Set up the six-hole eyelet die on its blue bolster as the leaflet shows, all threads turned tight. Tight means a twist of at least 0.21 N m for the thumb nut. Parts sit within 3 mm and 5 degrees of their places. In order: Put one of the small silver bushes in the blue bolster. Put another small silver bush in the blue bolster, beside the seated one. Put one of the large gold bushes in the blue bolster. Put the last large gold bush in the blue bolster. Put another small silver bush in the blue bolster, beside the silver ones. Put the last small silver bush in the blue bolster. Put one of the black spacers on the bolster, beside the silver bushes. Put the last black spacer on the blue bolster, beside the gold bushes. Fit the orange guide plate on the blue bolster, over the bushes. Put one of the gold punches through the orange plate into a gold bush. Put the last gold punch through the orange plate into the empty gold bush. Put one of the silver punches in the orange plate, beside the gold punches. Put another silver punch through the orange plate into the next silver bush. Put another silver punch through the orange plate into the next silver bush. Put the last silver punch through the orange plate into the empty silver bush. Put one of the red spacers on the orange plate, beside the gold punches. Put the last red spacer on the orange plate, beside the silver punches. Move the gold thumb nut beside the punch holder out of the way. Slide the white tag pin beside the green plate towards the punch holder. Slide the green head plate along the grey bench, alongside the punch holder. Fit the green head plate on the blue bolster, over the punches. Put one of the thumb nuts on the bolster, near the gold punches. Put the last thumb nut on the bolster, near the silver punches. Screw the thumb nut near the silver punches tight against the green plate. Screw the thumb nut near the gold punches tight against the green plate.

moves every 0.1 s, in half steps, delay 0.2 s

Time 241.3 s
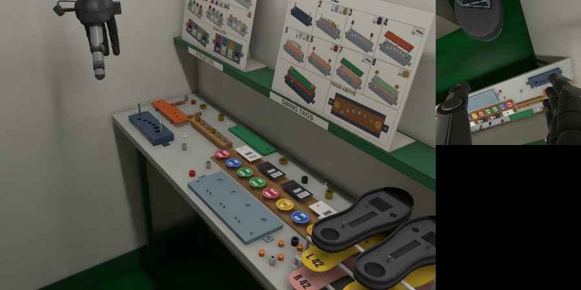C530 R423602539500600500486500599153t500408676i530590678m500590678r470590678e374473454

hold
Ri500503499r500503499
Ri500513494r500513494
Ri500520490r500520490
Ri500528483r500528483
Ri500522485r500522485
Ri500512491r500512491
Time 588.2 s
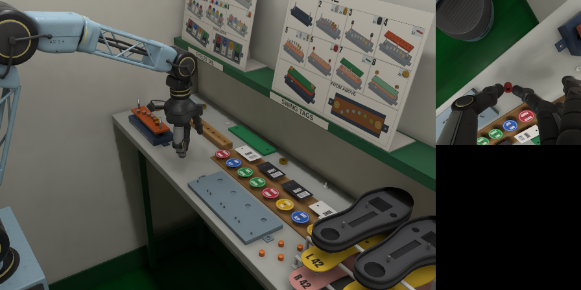C530 R473676549500600500518500598015t500479676i530611668m500517678r470611668e390566479

R452462615500536500500t500505499i500493504m500492497r500493504
R454472603500528502500i500492505r500492505
R460480586502520502500t500506498i500493504m500492497r500492504
R472494557502512500500i500494503r500493503
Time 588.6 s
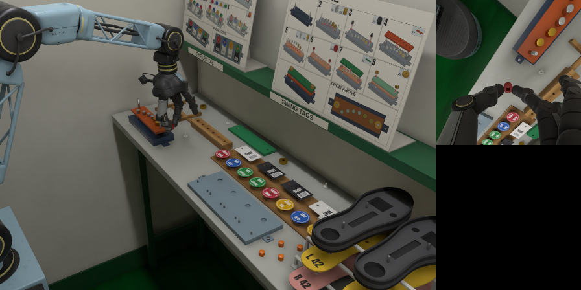C530 R462666572500600499544500590014t500479676i530605671m500516678r470606671e389568488

R482504535
R491508514i500497501r500497501
Rt500503499i500500499m500494498r500501500
R498500500502500500500i500505497m500496499r500506497
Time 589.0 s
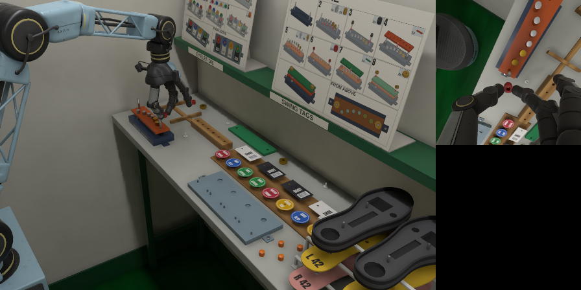C530 R456664585500600499553501585014t500480676i530597675m500516678r470596675e389571494

R500500500t500502499i500509495r500509495
Ri500510495r500510495
Ri500508496r500508496
hold
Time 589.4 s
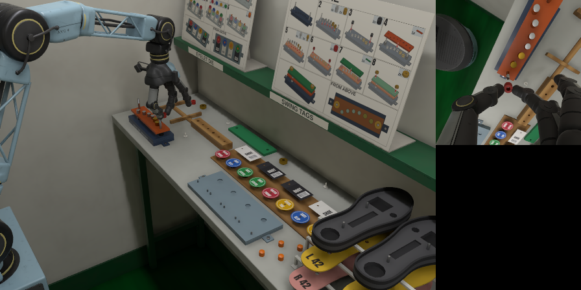C530 R456665586500600500553500585014t500480676i530601673m500517678r470601673e389571495

Ri500503498r500503498
hold
hold
R489500504
R480500510
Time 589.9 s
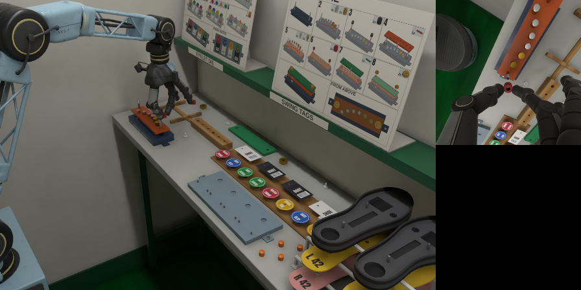C530 R456665586500600500553500585015t500479676i530609668m500517678r470610668e389571494

R477500512
R484502509
hold
R498502500
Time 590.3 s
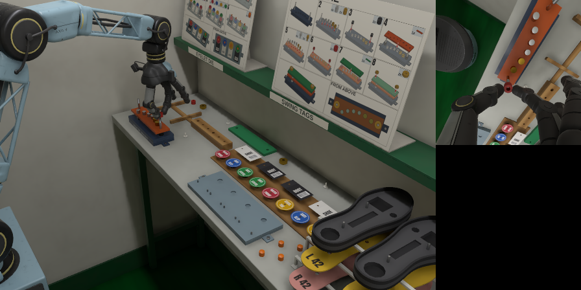C530 R452665587500600500553500585015t500479676i530609668m500517678r470610668e388570495

R502502498
R502504498
R502504498
R502504498
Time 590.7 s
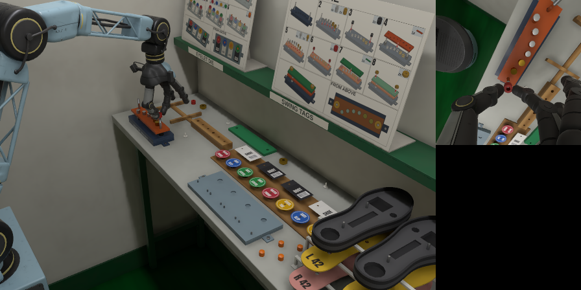C530 R452665588500600500553500585015t500479676i530609668m500517678r470610668e388570495

R502504498
R500506500
hold
hold
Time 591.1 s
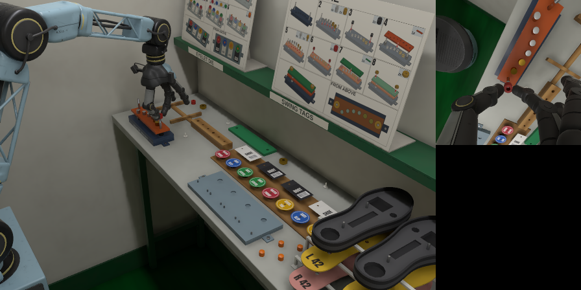C530 R452666587500600500553500585015t500479676i530609668m500517678r470610668e388570495

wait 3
R500510500
R500522500
R500536500
R500540500
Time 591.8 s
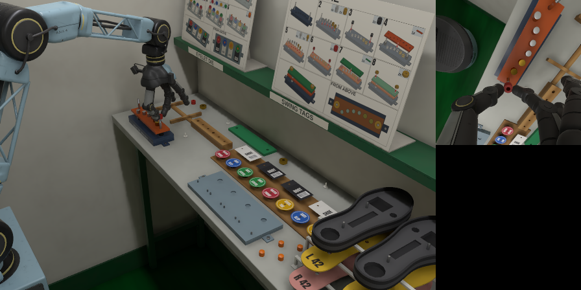C530 R452667588500600500553500585015t500479676i530609668m500517678r470610668e388571495

R500536500
R500526500
hold
R500504500
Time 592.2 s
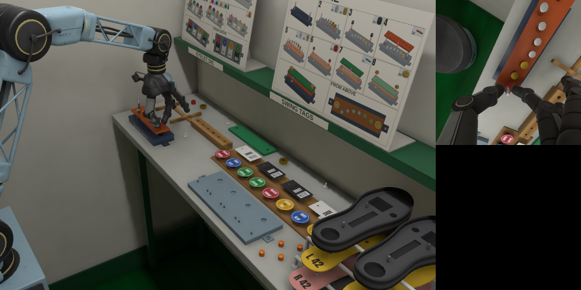C530 R452675588500600500553500585015t500479676i530609668m500517678r470610668e390572497

hold
hold
Rt500502500i500501500m500496499
Rt500501500m500499500
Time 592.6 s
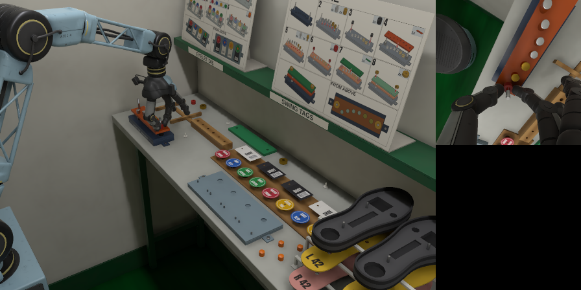C530 R452677588500600500553500585015t500479676i530609668m500517678r470610668e390572497

R500498500t500499500i500499500m500501500
Ri500499500
Rt500499500m500501500
Rt500499500m500501500
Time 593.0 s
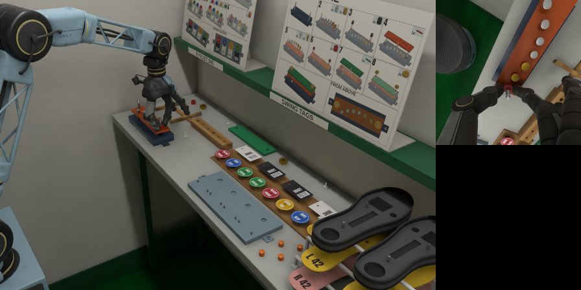C530 R452676588500600500553500585016t500479676i530610668m500518679r470610668e390572497

Rt500497500m500503500
Rt500496500m500504500
Ri500505497m500505500r500505497
Rt500499500i500509494r500509493
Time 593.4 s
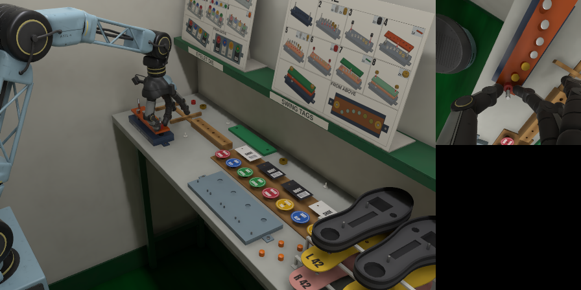C530 R452676588500600500553500585019t500477676i530609668m500519679r470610668e390572497

Ri500510493r500511492
Ri500510493r500509493
Ri500507494r500506495
R500498498m500500499
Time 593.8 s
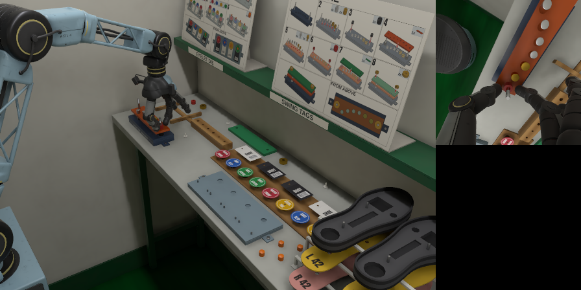C530 R452676588500600500553500585026t500475676i530617663m500524679r470618662e390572497

Ri500502498r500502498
hold
Ri500501499
hold
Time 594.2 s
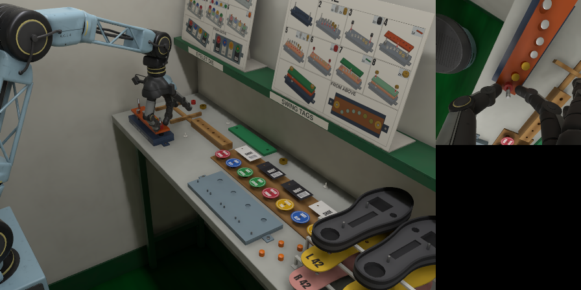C530 R452676587500600500553500585026t500475676i530623658m500524678r470624658e390572497

R500498500t500499500
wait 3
Re509500496
hold
Re516502491
Re517502489
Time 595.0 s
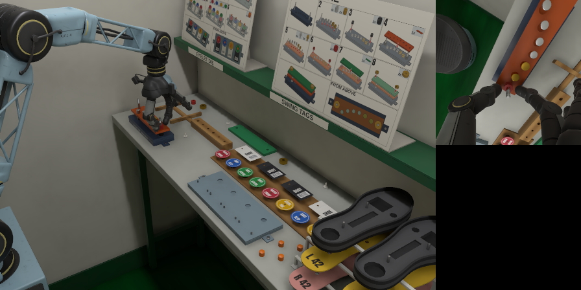C530 R452676588500600500553500585027t500474676i530624657m500524678r470624657e390572496

R500492500
R500474500
R500448502500502500500
R503424505500506500500
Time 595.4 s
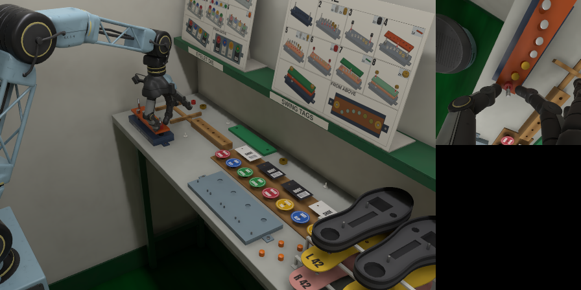C530 R452675588500600500553500585027t500474676i530624657m500524678r470624657e393572495

R509418524502518502500
R519436557503538505500
R530476582505556507500
R532522590505566507500
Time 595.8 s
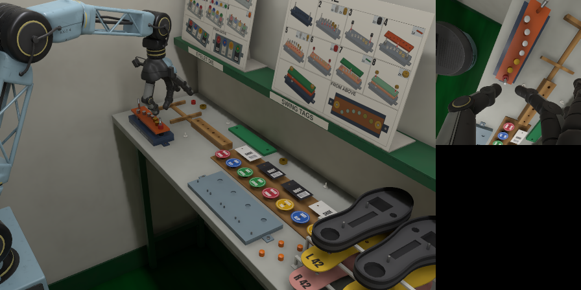C530 R453660591499600501560499580027t500474676i530624657m500524678r470624657e391571494

R531552586507570506500
R528564581509570504500
R525562575512570502500
R524558570514570501500
